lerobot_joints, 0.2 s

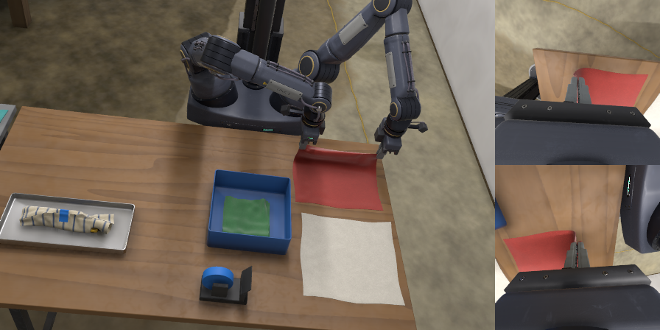R joints -26 63 44 86 -44 74 -5, 318 162 82, -13 -2 -99, -99 0 13, 2. L joints 29 12 -2 110 -25 57 -106, 322 418 82, -13 0 -99, 99 0 -13, 3. Torso joints 415. Base. Camera 1533 -122 1248, -68 7 -73, -3 99 12
{"right_j1.pos": -25.9, "right_j2.pos": 62.6, "right_j3.pos": 43.9, "right_j4.pos": 86.1, "right_j5.pos": -44.3, "right_j6.pos": 74.4, "right_j7.pos": -5.5, "right_grip.pos": 2, "left_j1.pos": 28.8, "left_j2.pos": 11.9, "left_j3.pos": -1.9, "left_j4.pos": 109.9, "left_j5.pos": -24.5, "left_j6.pos": 56.8, "left_j7.pos": -105.9, "left_grip.pos": 2, "t1.pos": 415.2, "forward.pos": 0.0, "left.pos": 0.0, "turn_left.pos": 0.0}

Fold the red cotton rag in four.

{"right_j1.pos": -24.6, "right_j2.pos": 64.8, "right_j3.pos": 43.5, "right_j4.pos": 78.1, "right_j5.pos": -42.8, "right_j6.pos": 79.8, "right_j7.pos": -12.0, "right_grip.pos": 3, "left_j1.pos": 25.8, "left_j2.pos": 16.8, "left_j3.pos": -0.9, "left_j4.pos": 102.5, "left_j5.pos": -25.1, "left_j6.pos": 63.3, "left_j7.pos": -102.7, "left_grip.pos": 3, "t1.pos": 415.2, "forward.pos": -0.1, "left.pos": 0.2, "turn_left.pos": 0.0}
